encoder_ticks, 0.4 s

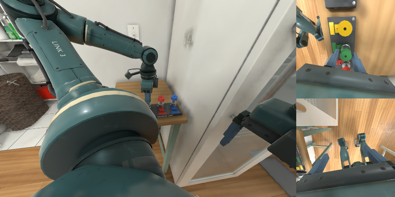R joints 111 5 -77 105 -66 98 -76, 283 56 167, 0 0 -100, 0 -100 0, 110. L joints 31 134 -40 130 119 -68 156, 237 442 81, 0 0 -100, 53 85 0, 42. Torso joints 255. Base. Head 65 36. Camera 67 79 379, 34 73 -59, 90 -43 0
3309,2101,1173,3242,1298,3164,1188,110,2405,3569,1592,3526,3406,1275,3817,42,255,0,0,2048,2785,2459

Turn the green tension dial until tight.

3309,2101,1173,3242,1298,3164,1188,110,2406,3569,1590,3526,3405,1276,3818,26,255,0,0,2048,2784,2459
